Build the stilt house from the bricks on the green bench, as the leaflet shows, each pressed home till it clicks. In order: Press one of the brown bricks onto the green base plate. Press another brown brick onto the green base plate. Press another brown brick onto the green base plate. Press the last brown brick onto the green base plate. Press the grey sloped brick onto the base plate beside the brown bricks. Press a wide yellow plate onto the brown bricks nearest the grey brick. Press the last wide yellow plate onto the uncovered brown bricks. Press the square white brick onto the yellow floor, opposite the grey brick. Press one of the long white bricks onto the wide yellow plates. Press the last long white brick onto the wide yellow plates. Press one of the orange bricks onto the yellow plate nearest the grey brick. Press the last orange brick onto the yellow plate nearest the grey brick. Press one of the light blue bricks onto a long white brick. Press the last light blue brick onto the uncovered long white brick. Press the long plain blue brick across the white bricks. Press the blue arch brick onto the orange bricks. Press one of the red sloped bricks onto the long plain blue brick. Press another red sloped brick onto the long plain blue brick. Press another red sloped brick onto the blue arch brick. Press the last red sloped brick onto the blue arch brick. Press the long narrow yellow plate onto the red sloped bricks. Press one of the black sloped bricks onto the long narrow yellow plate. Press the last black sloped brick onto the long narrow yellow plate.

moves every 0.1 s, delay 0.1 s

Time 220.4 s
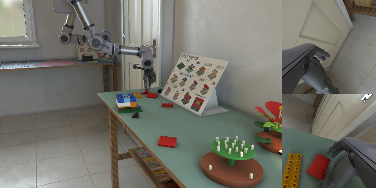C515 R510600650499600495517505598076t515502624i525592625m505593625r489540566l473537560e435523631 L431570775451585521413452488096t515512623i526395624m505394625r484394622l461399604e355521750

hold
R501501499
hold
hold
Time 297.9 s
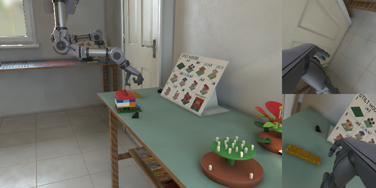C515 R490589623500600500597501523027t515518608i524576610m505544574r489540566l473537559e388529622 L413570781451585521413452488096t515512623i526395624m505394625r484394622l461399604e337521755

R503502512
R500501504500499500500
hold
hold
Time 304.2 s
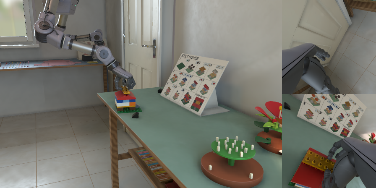C515 R479583569499600502600501505015t515525609i523565609m505545563r488542556l472540551e379507574 L413570781451585520413452488096t515512623i526395624m505394625r484394622l461399604e337521756

R500504500
R501503499t502509497i499493498l500501499
R501503499
hold
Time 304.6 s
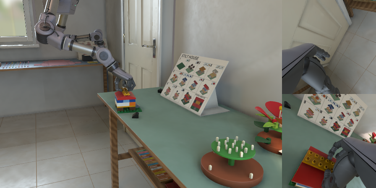C515 R479584569499600502600501505015t515525608i523565609m505545563r488542556l472541550e379508575 L413570781451585520413452488096t515512623i526395624m505394625r484394622l461399604e337521756

R500503500
hold
R499503500
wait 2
R499502500
R499500500
R499497500
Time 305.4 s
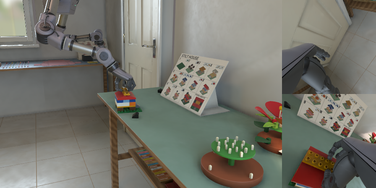C515 R479584568499600502600501505015t515525608i523566610m505545563r488542556l472541550e379508575 L413570781451585520413452488096t515512623i526395624m505394625r484394622l461399604e337521756

R500495500
R500496500
hold
hold
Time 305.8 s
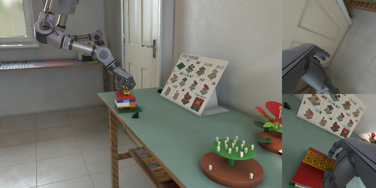C515 R479583569499600502600501505015t515526608i523566610m505545563r488542556l472541550e379507574 L413570781451585520413452488096t515512623i526395624m505394625r484394622l461399604e337521756

hold
R499501500501500499500
R498501500502499497500
R498502500t502508497i499491496
R500503499501500499500
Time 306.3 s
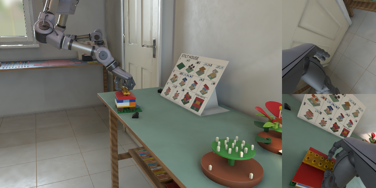C515 R478583569502600503600498505015t515526608i523566610m505545563r488542556l472541550e378506573 L413570781451585520413452488096t515512623i526395624m505394625r484394622l461399604e337521756

R502503500
R502503500
R501503500
R499503500
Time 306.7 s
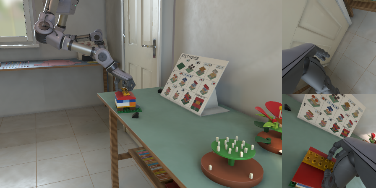C515 R479584568502600504600498505015t516525608i523566610m505545563r488542556l472541550e379507574 L413570781451585520413452488096t515512623i526395624m505394625r484394622l461399604e337521756

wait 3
R499501500
R499500500
R500497500
R500495500
R500496500
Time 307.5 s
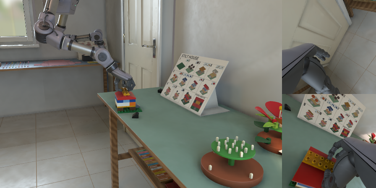C515 R479584569502600504600498505015t515525608i523566610m505545563r488542556l472541550e378506573 L413570781451585520413452488096t515512623i526395624m505394625r484394622l461399604e337521756

hold
hold
R500501500
R499502500500500499500
R500502500
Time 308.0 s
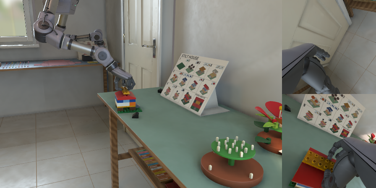C515 R479583569502600504600498505015t515525608i523566610m505545563r488542556l472541550e378506573 L413570781451585520413452488096t515512623i526395624m505394625r484394622l461399604e337521756

R500503499
R502503499
R502503499
R501503500
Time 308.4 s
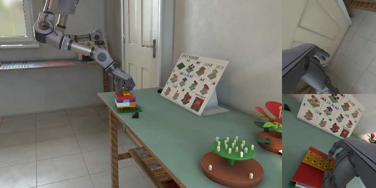C515 R479584568503600504600497505015t515525608i523566610m505545563r488542556l472541550e379507574 L413570781451585520413452488096t515512623i526395624m505394625r484394622l461399604e337521756

hold
R499503501
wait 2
R499501500t501504499i500496498
R500500500t500500501i500499500
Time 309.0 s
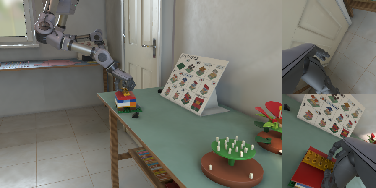C515 R479584568503600504600497505015t515525608i523566610m505545563r488542556l472541550e379507574 L413570781451585520413452488096t515512623i526395624m505394625r484394622l461399604e337521756

R500499500t500499500i500501500
hold
Rt500498499i500502500
Rt500496500i500505500m500499505r500499504l500498504
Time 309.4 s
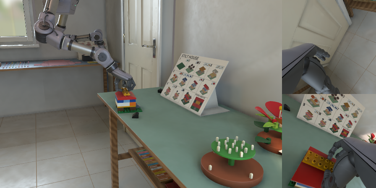C515 R479584568503600504600497505017t515524608i523567610m505545563r488542556l472541550e379507574 L413570781451585520413452488096t515512623i526395624m505394625r484394622l461399604e337521756

Rt500493501i501508500m500498507r500498506l501497505
Rt500495501m500499508r500498507l501498506
Rt500498500m500500506r500499505l500499505
R500498500m500500504r500500504l500500504
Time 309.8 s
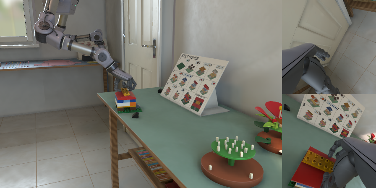C515 R479584568503600504600497505026t515518609i523574610m505543571r489540563l473538557e379507574 L413570781451585520413452488096t515512623i526395624m505394625r484394622l461399604e337521756

R500493500m500500503
R500491500
R500494500
Rt500505500i500496500
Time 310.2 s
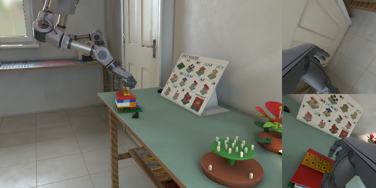C515 R479581568503600504600497505026t515518608i523575610m505543574r489540566l473538559e378505572 L413570781451585520413452488096t515512623i526395624m505394625r484394622l461399604e337521756

Rt500506500i499495500
R500501499499500501500i499495500
Ri499495500
Ri499495500
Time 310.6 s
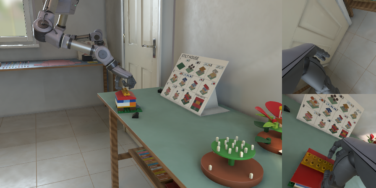C515 R479581568502600503600498505017t515524608i523569610m505543574r489540566l473538559e378505572 L413570781451585520413452488096t515512623i526395624m505394625r484394622l461399604e337521756

R500501500499500500500t500501500i499495500
R500501499498500501500t500502500i500495500
R501501499t500503500i500495500
R501501499499500501500t500503500i500495500
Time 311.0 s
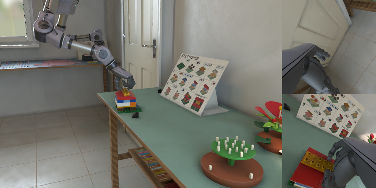C515 R479582568501600501600499505011t516526608i522562610m505543574r489540566l473538559e379506573 L413570781451585520413452488096t515512623i526395624m505394625r484394622l461399604e337521756

Rt500504500i500495500
R500501500499500501500t500504500i500494500
Rt500504500i500494500
R501501500t500504500i500494500
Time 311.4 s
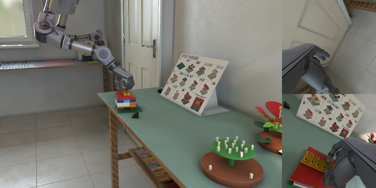C515 R479582567500600500600500505003t516531609i522555610m505543574r489540566l473538559e379506573 L413570781451585520413452488096t515512623i526395624m505394625r484394622l461399604e337521756

R500503499t500504500i500495499
R499507500t500504500
R498512501t500504500i500498500
R496516501t500504501
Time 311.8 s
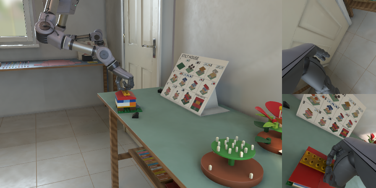C515 R480583567501600500600499505000t516536607i521549608m505543574r489540566l473538559e379507574 L413570781451585520413452488096t515512623i526395624m505394625r484394622l461399604e337521756

R494521502t499503501
R492524502
R491525502
R490525502t499501504
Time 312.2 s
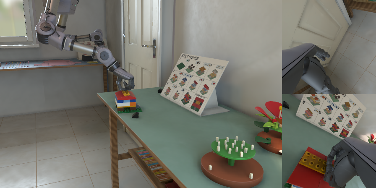C515 R481584567502600500600498506000t516536604i521547604m505543574r489540566l473538559e380508576 L414570780451585520413453488096t515512623i526395624m505394625r484394622l461399604e337521756

hold
R490521502t499501505
R491514501
R492506501t499498504i500504504
R494496500t500501502i500500502m500500498r500500498l500500498
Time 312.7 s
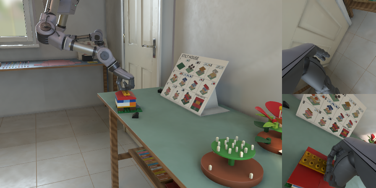C515 R480583567500600500600500505000t516538606i521549606m505543574r489540566l473538559e380508574 L414570781451585520413453488096t515512623i526395624m505394625r484394622l461399604e337521756

R496493500t500504499i499495499m500500497r500500497
R499494500t501506498i500493497m500500497r500500497l500500497
Rt501507498m500500497r500500497
Rt501507498i500495497m500500497r500500497l500500498
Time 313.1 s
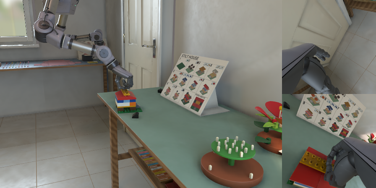C515 R479581567500600500600500505000t516538607i521547608m505543571r489540562l473538556e379506573 L413570781451585520413452488096t515512623i526395624m505394625r484394622l461399604e337521756

Rt501507498m500500497r500500497l500500498
Rt501507497m500500497r500501497l500500498
R501500500m500500497r500501497l500501498
Rt501504499i500497498m500500497r500501497l500501498
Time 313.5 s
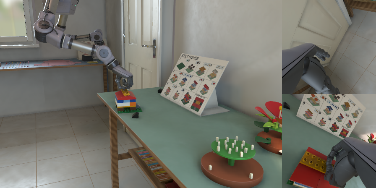C515 R479581567500600500600500505000t515539607i521548608m505543567r488541558l473538554e379506573 L413570781451585520413452488096t515512623i526395624m505394625r484394622l461399604e337521756

R500500500t501500500i500501500m500500497r500501498l500501498 L500500500
R500498500m500501499r500501500l500501499
R500496500m500501501r500500502l500500501
R500500500m500500503r500499503
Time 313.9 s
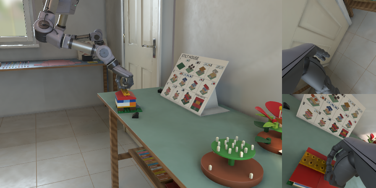C515 R479580567500600500600500505000t516538608i521549609m505544565r488542557l472539552e379505572 L413570781451585520413452488096t515512623i526395624m505394625r484394622l461399604e337521756

R500506500i500499499l500500502
R500509501l500500501
R500507501m500500501r500500501l500500501
R499508500t500502500i500498500
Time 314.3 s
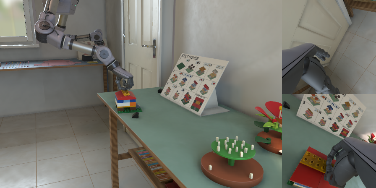C515 R480583568500600500600500505000t516538607i521549608m505544567r488541560l473539554e379507574 L413570781451585520413452488096t515512623i526395624m505394625r484394622l461399604e337521756

R498512500
R497516501t501505499i500495498
R494521501t501508498i500494497m500500498r500500498l500500499
R493523501m500500497r500501497l500501498
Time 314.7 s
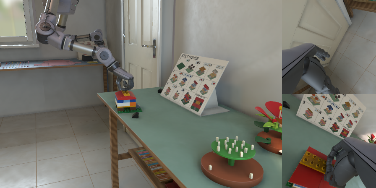C515 R480584568501600500600499506000t516538605i521547606m505544567r488541560l473539554e380508576 L414570781451585520413452488096t515512623i526395624m505394625r484394622l461399604e337521756

R492523501
R492522501t501508500m500501498r500501498l500501498
hold
R492517501
R493510500
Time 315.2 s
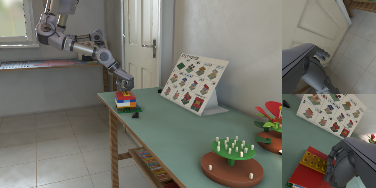C515 R481585568501600500600499506000t516537604i521547605m505545564r488543556l472540552e380509576 L414570781451585520413453488096t515512623i526395624m505394625r484394622l461399604e337521756

R495501500i500496500m500500499l500500499
R496492499
R498490499r500500499
Rt501507497m500500499
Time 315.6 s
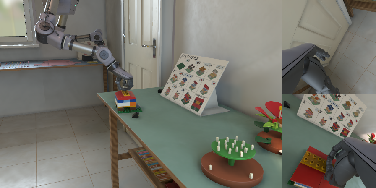C515 R479582568500600500600500505000t515539607i521548608m505545563r488543556l472540551e379506573 L413570781451585520413452488096t515512623i526395624m505394625r484394622l461399604e337521756

R501498500
hold
Ri500494496
R500496500
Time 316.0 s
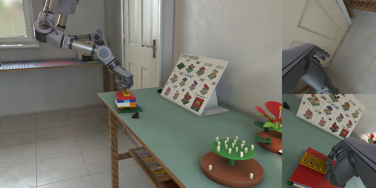C515 R479581568500600500600500505000t515540607i521548608m505545562r488543556l472540551e379506573 L413570781451585520413452488096t515512623i526395624m505394625r484394622l461399604e337521756

R500491500t502506498r500501500
R500492499t501500500i500499500m500501499r500501499l500501499
R500497499t501499500i500501500m500500501r500500501l500500501
Rm500499503r500499503l500499502
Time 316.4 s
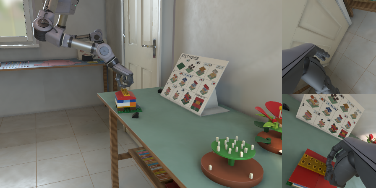C515 R479579567500600500600500505000t515538608i521549609m505545562r488543555l472541550e378504571 L413570781451585520413452488096t515512623i526395624m505394625r484394622l461399604e337521756

R500500501i500500499m500499504r500498504l500498503
Rm500499504l500499503
Rt501503499i500497499r500499502
Rt500501500i500498500m500501500r500501500l500501500
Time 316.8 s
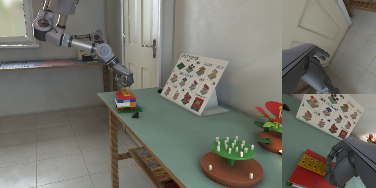C515 R479578568500600500600500505000t515538607i521549609m505544567r488541559l473539554e378504571 L413570781451585520413452488096t515512623i526395624m505394625r484394622l461399604e337521756

Rm500501500r500501500l500500499
Ri500500501r500500501l500499500
Rt500496506i500507508m500499507r500499501
Rt499481515i502525517m500502528r500499502l500500501
Rt500466516i504542515m500531552r500499503l500500502
Rt500459508i504544506m500558548r500499505l500499504
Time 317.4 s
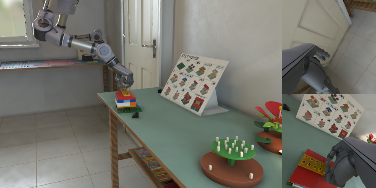C515 R479579568500600500600500505013t514527619i522566624m505543586r488541561l473539554e378504571 L413570781451585520413452488096t515512623i526395624m505394625r484394622l461399604e337521756

Rt501470501i503529499m500551527r500499505l500499504
Rt501482498m500529505l500499504
Ri501506498m500514500r500500501l500500502
hold
